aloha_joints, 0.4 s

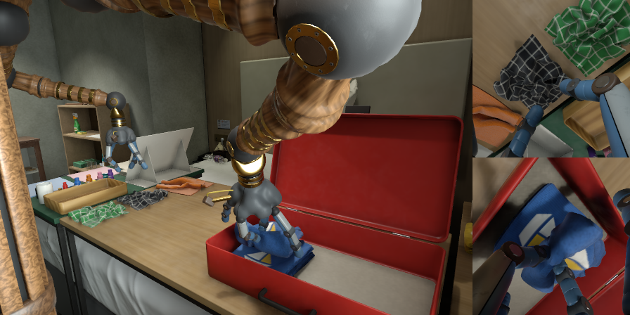R joints 94 76 -138 134 29 -52 62, 409 -338 120, 33 14 -93, 94 -2 33, 1, tips 0 -12 178, 116 0 177, 1 9 181, -116 0 177. L joints 85 77 -115 120 66 -75 44, 483 435 178, 0 -1 -100, -100 -6 0, 40, tips 0 30 179, 146 0 158, 0 -30 178, -146 0 157. Torso joints 497. Base. Camera -184 -768 502, 75 63 -23, 64 -77 -4
[1.481, 1.350, -2.006, 2.096, 1.152, -1.313, 0.774, 0.21, 0.000, 0.030, 0.179, 0.146, 0.000, 0.158, 0.000, -0.030, 0.178, -0.146, 0.000, 0.157, 1.645, 1.331, -2.416, 2.343, 0.514, -0.907, 1.084, 0.01, 0.000, -0.012, 0.178, 0.116, 0.000, 0.177, 0.001, 0.009, 0.181, -0.116, 0.000, 0.177, 0.497, 0.000, 0.000, 0.000]

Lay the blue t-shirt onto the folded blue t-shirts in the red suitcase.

[1.481, 1.350, -2.006, 2.096, 1.152, -1.313, 0.774, 0.21, 0.000, 0.031, 0.179, 0.146, 0.000, 0.158, 0.000, -0.031, 0.179, -0.146, 0.000, 0.157, 1.647, 1.343, -2.441, 2.326, 0.549, -0.876, 1.065, 0.00, 0.000, 0.010, 0.163, 0.115, 0.000, 0.177, 0.000, -0.029, 0.151, -0.115, 0.000, 0.177, 0.497, 0.000, 0.000, 0.000]
